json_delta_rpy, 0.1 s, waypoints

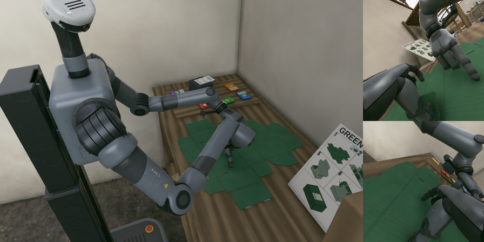R 534 -48 837, 1 3 -100, 6 100 3, 64, tips 17 -11 121, 28 96 126, 6 44 75, -13 40 66. L 643 29 862, 18 -41 -90, -34 83 -44, 35, tips 18 -10 111, 27 -80 112, 6 -43 75, -13 -41 67. Base. Camera 114 -771 1613, 25 78 -57, 94 -34 -6

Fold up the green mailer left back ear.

{"right": {"position": {"x": -0.4, "y": -0.9, "z": -8.6}, "rotation": {"roll": 0.0, "pitch": 0.1, "yaw": -0.1}, "grip": 0.51, "thumb": {"thumb_x": -1.4, "thumb_y": 3.1, "thumb_z": 1.0}, "index": {"index_x": 0.0, "index_y": -1.8, "index_z": 0.3}, "middle": {"middle_x": 0.0, "middle_y": 0.0, "middle_z": -0.1}, "ring": {"ring_x": 0.1, "ring_y": 0.0, "ring_z": -0.1}}, "left": {"position": {"x": 2.1, "y": -9.2, "z": -21.7}, "rotation": {"roll": 8.0, "pitch": 3.4, "yaw": 0.3}, "grip": 0.36, "thumb": {"thumb_x": -0.9, "thumb_y": -1.5, "thumb_z": -0.5}, "index": {"index_x": -0.3, "index_y": -0.2, "index_z": 0.0}, "middle": {"middle_x": 0.0, "middle_y": 0.0, "middle_z": 0.1}, "ring": {"ring_x": 0.0, "ring_y": -0.2, "ring_z": 0.3}}}
